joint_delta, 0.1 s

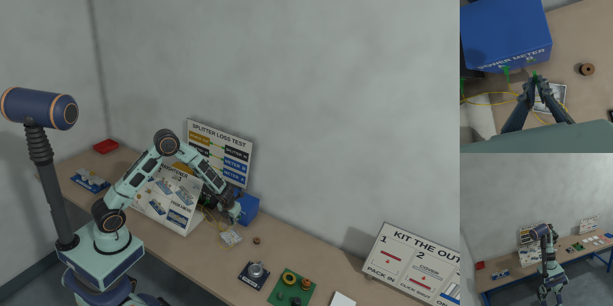R joints 22 39 -22 107 63 31 91, 518 -301 870, 41 -1 -91, -1 -100 0, 9. Torso joints 343. Base. Camera -498 -798 1977, 74 41 -53, 52 -85 8

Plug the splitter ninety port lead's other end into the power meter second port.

R496510500485499503511491
